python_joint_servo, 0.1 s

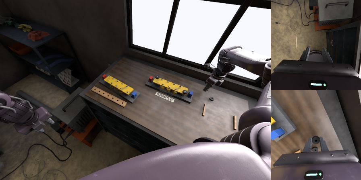R joints 91 70 -122 49 -65 20 -122, 420 -660 62, 1 0 -100, 27 -96 0, 26. L joints 100 67 -114 110 -72 -11 -16, 458 336 117, 14 9 -99, 53 -85 0, 42. Torso joints 838. Base. Camera 127 -27 662, 58 -20 -79, -32 -95 0
right.servo_j([1.580, 1.217, -2.134, 0.850, -1.126, 0.356, -2.133])
right.gripper.move(0.026)
left.servo_j([1.748, 1.164, -1.995, 1.915, -1.250, -0.188, -0.284])
left.gripper.move(0.042)
torso.move(0.838)
base.move(0.000, 0.000, 0.000)

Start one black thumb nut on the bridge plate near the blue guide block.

right.servo_j([1.712, 1.270, -2.121, 1.029, -1.230, 0.246, -2.207])
right.gripper.move(0.000)
left.servo_j([1.737, 1.136, -1.976, 1.839, -1.281, -0.158, -0.169])
